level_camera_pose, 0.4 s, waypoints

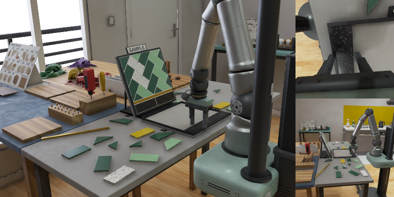R 202 549 1313, 0 100 0, -73 0 68, 54. Base. Camera 581, -1 31 95, 100 3 0
R550637578500600500427500568054 B500500500

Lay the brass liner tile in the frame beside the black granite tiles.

R550636578500600500427500568059
